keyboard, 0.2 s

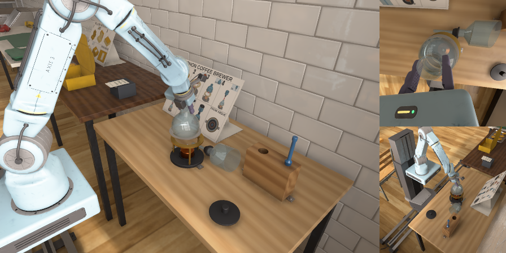R 11 416 815, 26 89 38, 82 0 -57, 41. Camera 641, 1 51 86, 100 -2 0

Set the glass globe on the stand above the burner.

> d6 f12 x10
